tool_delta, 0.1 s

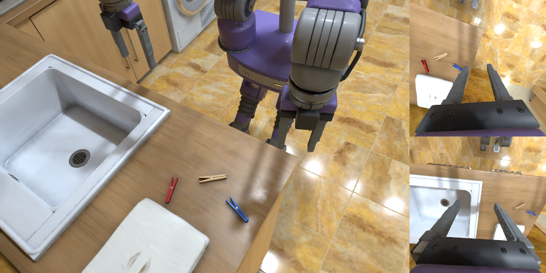R -210 444 568, 0 100 0, 83 0 -56, 80. L 127 482 316, 0 100 0, 98 0 -19, 44. Camera 674, -8 81 58, 99 10 0

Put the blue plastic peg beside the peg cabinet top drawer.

R500481500501500500500 L483470531500500482500
